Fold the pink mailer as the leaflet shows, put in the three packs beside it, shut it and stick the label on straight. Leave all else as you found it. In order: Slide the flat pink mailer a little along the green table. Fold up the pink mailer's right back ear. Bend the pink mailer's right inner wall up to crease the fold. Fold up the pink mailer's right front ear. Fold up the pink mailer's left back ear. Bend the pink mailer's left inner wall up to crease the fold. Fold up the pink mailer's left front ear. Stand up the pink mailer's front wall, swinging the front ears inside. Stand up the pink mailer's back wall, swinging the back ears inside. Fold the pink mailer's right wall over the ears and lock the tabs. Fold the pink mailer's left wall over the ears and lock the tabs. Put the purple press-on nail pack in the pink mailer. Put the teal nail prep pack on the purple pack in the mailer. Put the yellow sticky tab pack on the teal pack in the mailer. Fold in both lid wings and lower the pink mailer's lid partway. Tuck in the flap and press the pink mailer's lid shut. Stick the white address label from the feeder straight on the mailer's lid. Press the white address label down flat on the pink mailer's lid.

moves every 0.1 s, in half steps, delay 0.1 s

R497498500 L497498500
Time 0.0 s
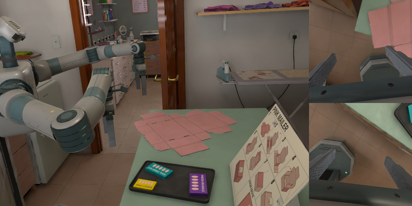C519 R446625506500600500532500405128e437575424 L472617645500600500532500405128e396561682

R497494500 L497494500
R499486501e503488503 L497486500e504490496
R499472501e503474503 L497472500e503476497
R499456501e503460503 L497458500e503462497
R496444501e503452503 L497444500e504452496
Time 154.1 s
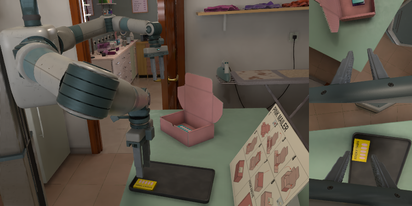C519 R483633454500600500533500594054e465533377 L500590611505599491415500447036e428514667

R500560500
R500552500
R497542500
R497524500
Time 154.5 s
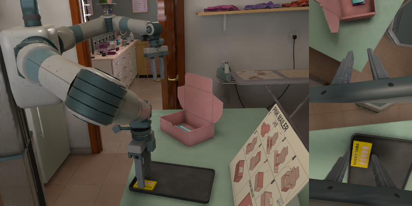C519 R484643454500600500533500594054e468537379 L500590611505599491415500447036e428514667

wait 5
R499498501
hold
hold
R497500503500500500497
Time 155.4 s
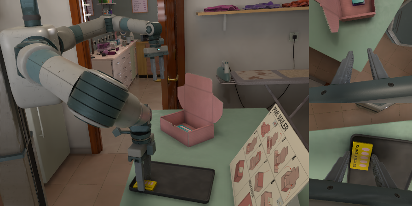C519 R483646454500600500533500594054e469538380 L500590611505599491415500447036e428514667

hold
R497498500500500500497
hold
R497498500500500500497
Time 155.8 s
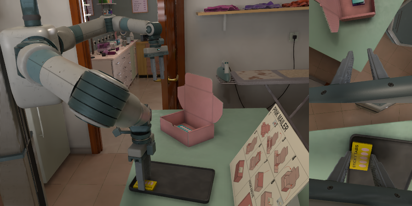C519 R483646454500600501533500594049e469539380 L500590611505599491415500447036e428514667

hold
R499488501
R500468500500500500496
R500440500500500500509
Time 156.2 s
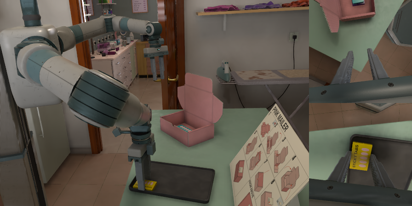C519 R483645454500600501533500594048e469538380 L500590611505599491415500447036e428514667

R497412500
R500392511499502499500e493458490
R507386530499504501500e513452510
R522402558499510501500
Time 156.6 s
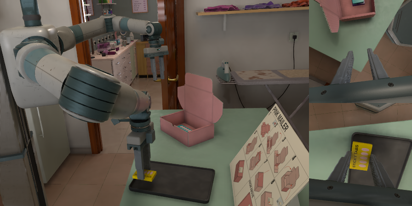C519 R484632455500600501533499594048e465534377 L500590611505599491415500447036e428514667

R535432587499516501500
R543464610499520501500
R548484623500522500500
R549494627501522499500e600488626
